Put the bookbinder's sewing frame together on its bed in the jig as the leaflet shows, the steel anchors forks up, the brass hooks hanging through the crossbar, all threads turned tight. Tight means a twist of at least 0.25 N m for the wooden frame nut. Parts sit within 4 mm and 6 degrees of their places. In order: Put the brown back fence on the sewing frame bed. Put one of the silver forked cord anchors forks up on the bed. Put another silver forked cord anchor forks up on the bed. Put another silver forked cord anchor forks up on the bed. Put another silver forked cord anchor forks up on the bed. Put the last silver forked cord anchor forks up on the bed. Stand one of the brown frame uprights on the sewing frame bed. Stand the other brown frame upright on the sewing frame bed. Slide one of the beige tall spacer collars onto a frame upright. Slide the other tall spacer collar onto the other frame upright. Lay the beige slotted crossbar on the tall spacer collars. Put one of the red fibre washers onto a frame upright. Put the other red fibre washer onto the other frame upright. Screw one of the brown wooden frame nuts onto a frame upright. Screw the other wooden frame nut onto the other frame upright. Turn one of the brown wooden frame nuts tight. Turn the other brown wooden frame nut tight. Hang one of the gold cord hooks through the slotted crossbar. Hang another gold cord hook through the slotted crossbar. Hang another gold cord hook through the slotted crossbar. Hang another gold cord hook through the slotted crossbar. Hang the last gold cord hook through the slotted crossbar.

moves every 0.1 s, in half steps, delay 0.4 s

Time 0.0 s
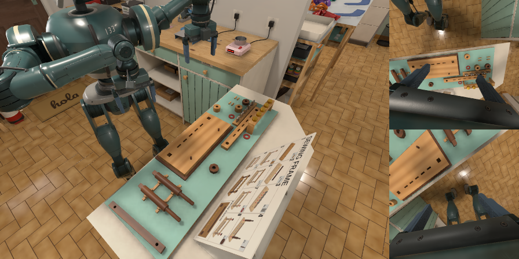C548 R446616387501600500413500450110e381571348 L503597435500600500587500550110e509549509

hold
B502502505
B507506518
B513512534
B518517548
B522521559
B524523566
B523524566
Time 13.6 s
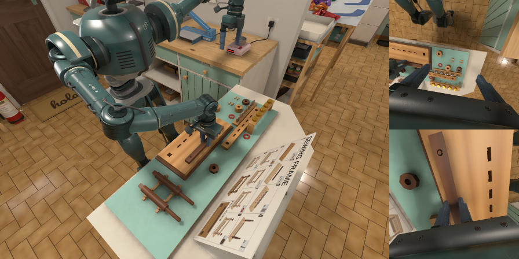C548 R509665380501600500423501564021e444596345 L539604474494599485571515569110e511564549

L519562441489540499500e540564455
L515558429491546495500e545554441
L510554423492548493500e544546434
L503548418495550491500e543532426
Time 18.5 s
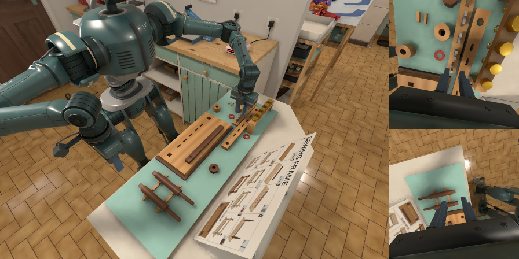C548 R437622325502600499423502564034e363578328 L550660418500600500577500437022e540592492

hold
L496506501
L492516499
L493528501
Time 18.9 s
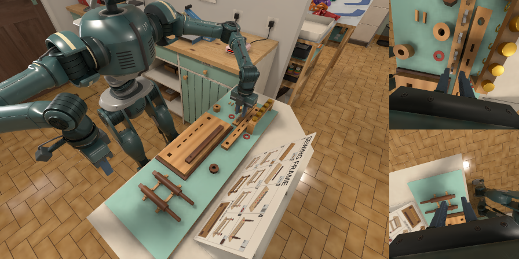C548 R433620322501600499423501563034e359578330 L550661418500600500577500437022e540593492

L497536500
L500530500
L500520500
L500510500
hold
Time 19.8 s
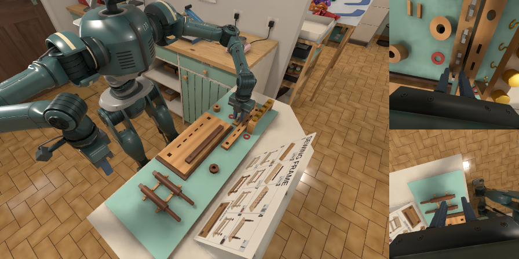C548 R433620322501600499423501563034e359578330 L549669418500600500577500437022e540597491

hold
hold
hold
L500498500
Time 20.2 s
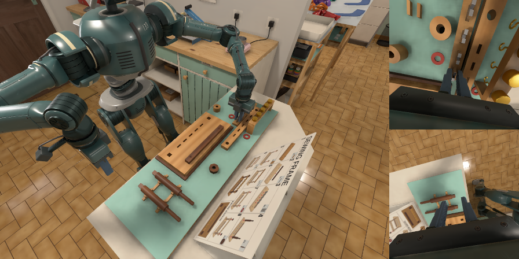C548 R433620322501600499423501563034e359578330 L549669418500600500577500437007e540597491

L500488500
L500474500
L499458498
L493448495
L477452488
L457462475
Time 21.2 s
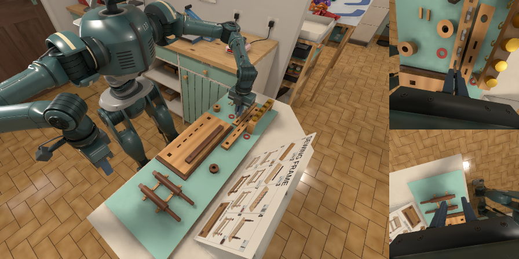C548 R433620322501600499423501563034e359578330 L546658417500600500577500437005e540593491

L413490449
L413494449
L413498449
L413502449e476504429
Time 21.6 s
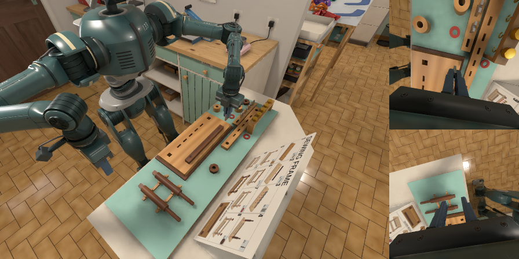C548 R433620322501600499423501564034e359578330 L530653407500600500577500437005e540592482

L412508448e470504424
L415510448
L416512450
L417514451
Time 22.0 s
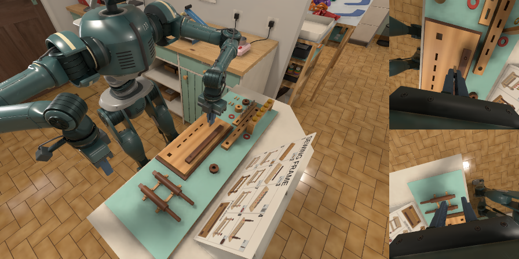C548 R433620322501600499423501563034e359578330 L511652396499600500577500437005e537593467

L428516458
L444518468
L467524481
L487526493
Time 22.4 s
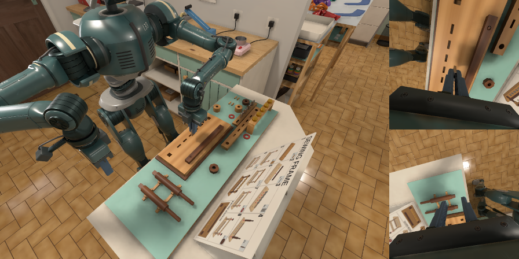C548 R433620322501600499423501563034e359578330 L491654385499600500577501437005e529595450

L497516497
hold
hold
L498504504499500498500
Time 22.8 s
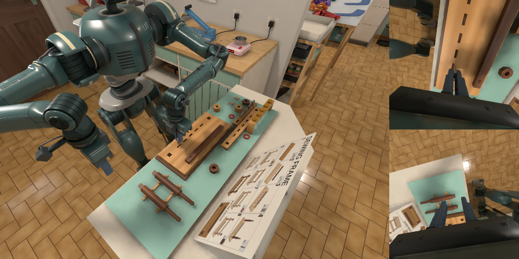C548 R433620322501600499423501563034e359578330 L478658378499600500577501437005e521598440

L498508507
L498512504
L500512500
L500512500
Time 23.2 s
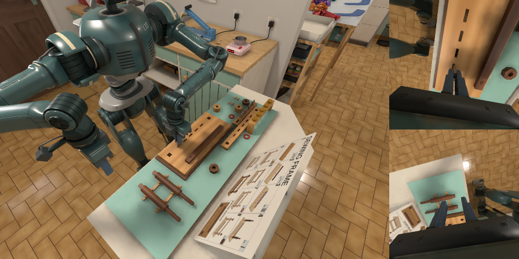C548 R433620322501600499423501563034e359578330 L478660377499600500577501437005e520600440

L500514500
L500512500
L500510500
hold
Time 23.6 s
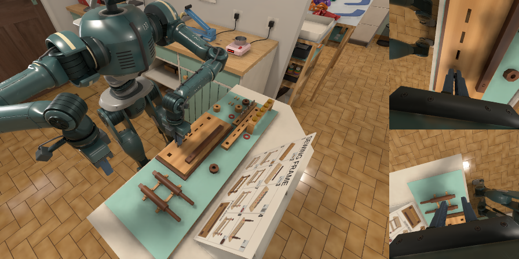C548 R433620322501600499423501563034e359578330 L478662378500600499577500437005e520601440

hold
L500500500
hold
L500500500500500500513
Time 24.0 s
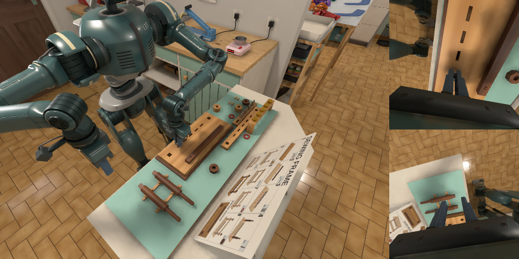C548 R433620322501600499423501563034e359578330 L478665378500600499577500437005e520602441

hold
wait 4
L500498500
L500488500
L501474502500500500504
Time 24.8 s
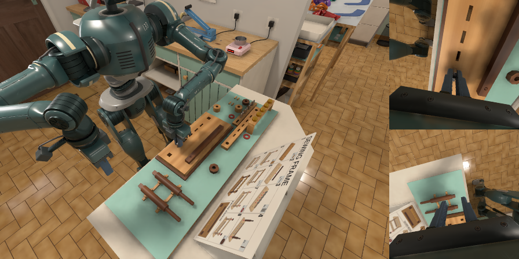C548 R433620322501600499423501563034e359578330 L478665378500600499577500437013e520602441

L508460507e513472503
L517452512
L541468526
L567488541
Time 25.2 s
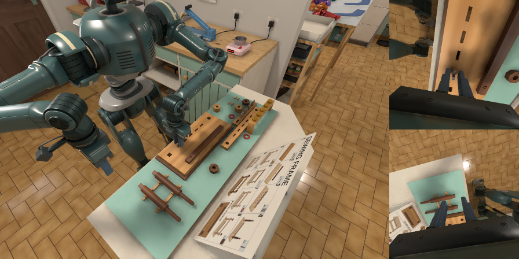C548 R433620322501600499423501563034e359578330 L478663378500600499577500437022e520602440

L581498550
L588500555
L589502557
L588502555
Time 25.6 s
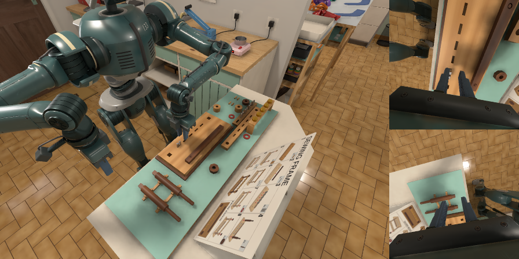C548 R433620322501600499423501563034e359578330 L485656382500600499577500437022e525597444

L588502555e528486580
L588502555
L591502555
L589502557
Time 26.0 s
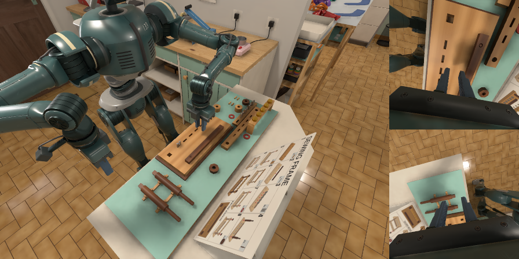C548 R433620322501600499423501563034e359578330 L504656394500600499577500437022e535596461

L588502555
L588502555
L589502557501500502500
L585502555e500486548
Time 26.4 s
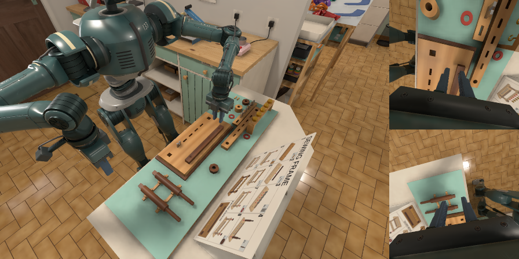C548 R433620322501600499423501563034e359578330 L524656407500600499577499437022e540593479

L573506546
L559510535
L536522522
L515528509
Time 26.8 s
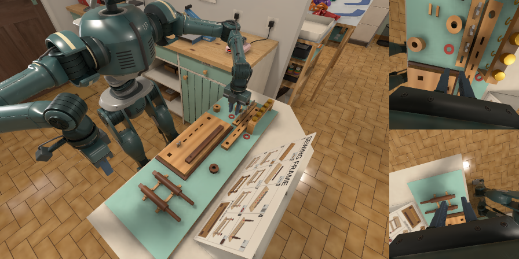C548 R433620322501600499423501563034e359578330 L544657419499600499577500436022e540592493

L504518502
hold
hold
hold
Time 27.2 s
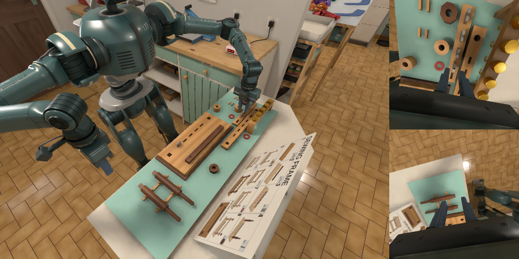C548 R433620322501600499423501564034e359578330 L555661426499600500577500437022e540592499

hold
L499508498
L497518500
L498526501
L502530499
L502526499
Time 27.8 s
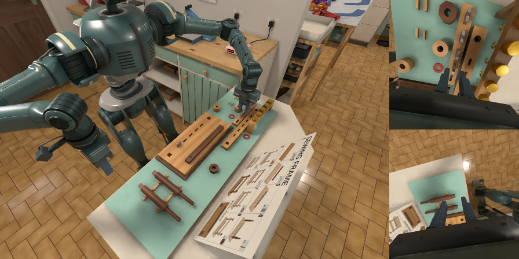C548 R433620322501600499423501563034e359578330 L555662426500600500577500436022e540592498

L500518500
hold
hold
L500500500500500500478
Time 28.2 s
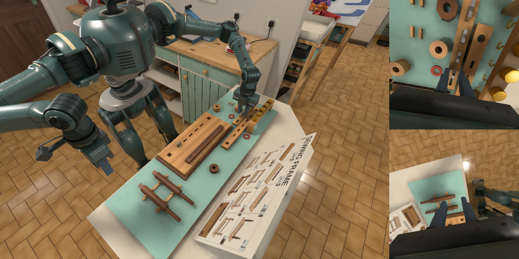C548 R433620322501600499423501563034e359578330 L555668426499600500577500436022e540595498

hold
hold
hold
hold
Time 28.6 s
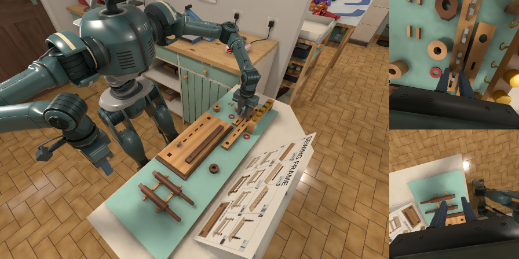C548 R433620322501600499423501563034e359578330 L555669426500600500577500436021e540596497

hold
L500498500
L500488500
L500476500
L497458500
L495446497
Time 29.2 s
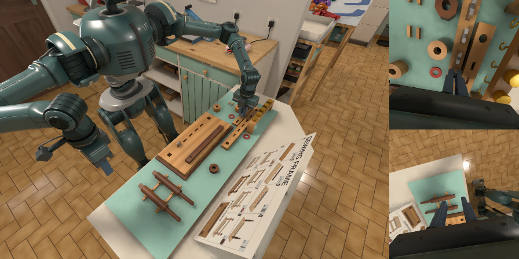C548 R433620322501600499423501563034e359578330 L555669426500600500577500436005e540596497

L477450488
L457462475
L436474462e504486473
L421482453
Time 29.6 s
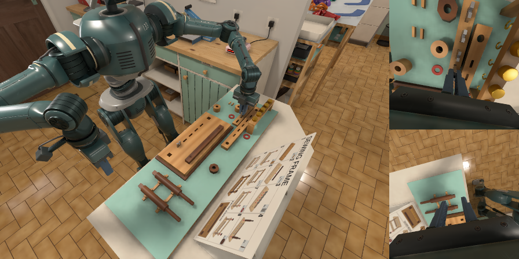C548 R433620322501600499423501563034e359578330 L555664426500600499577500436005e540594498

L414486451
L413486449
L413490449
L413494449
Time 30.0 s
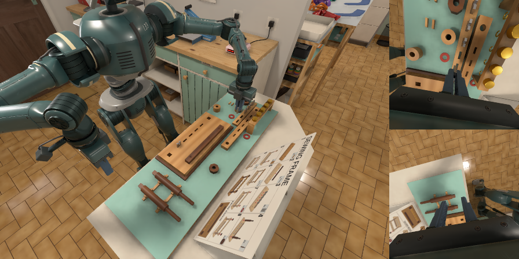C548 R433620322501600499423501563034e359578330 L546655421500600499577500437005e541590495

L412498448
L413502449e485504427
L413506449
L414510451499500498500
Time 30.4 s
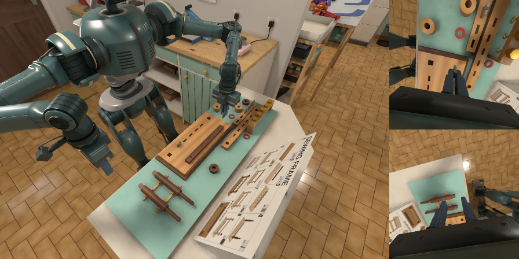C548 R433620322501600499423501563034e359578330 L526652410500600500577500436005e540591484

L411514451
L417514451
L428514458
L444518468
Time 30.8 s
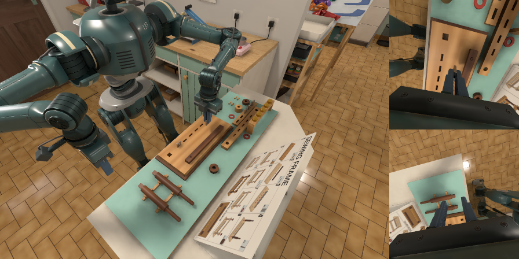C548 R433620322501600499423501563034e359578330 L507652398499600500577500436005e537593468

L467524481
L488526492
L496518498
hold
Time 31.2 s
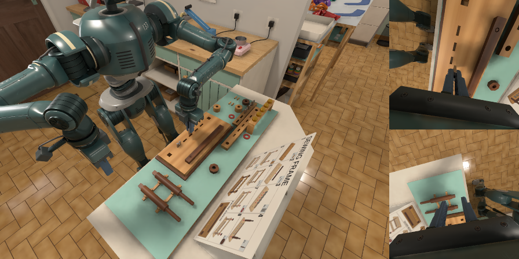C548 R433620322501600499423501563034e359578330 L488656388500600500577500437005e530596451

hold
hold
L503506500
L503514500
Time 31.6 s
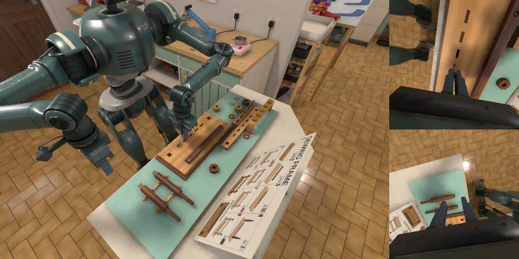C548 R433620322501600499423501563034e359578330 L484660386500600500577500437005e526599448

L500518500e500502500
L500516500
L500514500
L500512500
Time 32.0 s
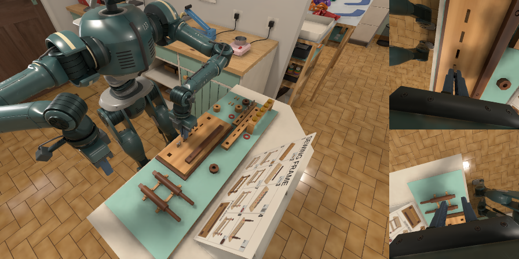C548 R433620322501600499423501563034e359578330 L484662386500600499577500437005e526600448

R500500500500498500500 L500508500
hold
hold
L500500500500500500513
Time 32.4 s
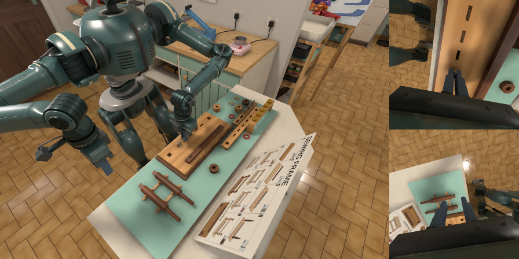C548 R433620322501600499423501564034e359578330 L484665386500600499577500437005e526601448

hold
hold
hold
L500498500
